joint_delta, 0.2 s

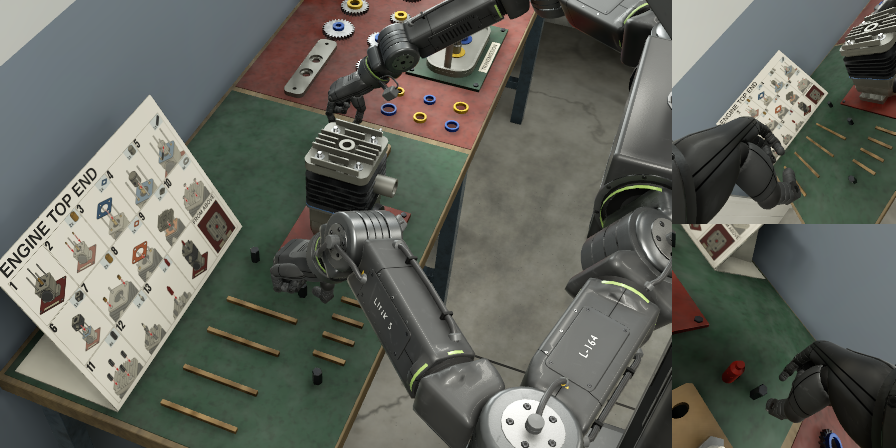R joints 82 46 -114 73 78 -24 22, 630 -286 858, 0 0 -100, 96 28 0, 16, tips 13 19 105, 13 59 106, 6 36 62, -8 34 55, -18 33 50. L joints 121 83 -117 128 75 -59 35, 453 289 1072, 0 0 -100, -97 26 0, 11, tips 14 -23 91, 14 -56 92, 5 -36 62, -8 -34 55, -18 -33 50. Torso joints 762. Base. Camera 150 930 1954, 26 -63 -73, -92 -38 1

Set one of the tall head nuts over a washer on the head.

R496497499500484505519501t500500500i500500500m500500500r500500500l501500499 L500500500500500500500499t500500500i500500500m500500499r500500500l500500500 B500500500
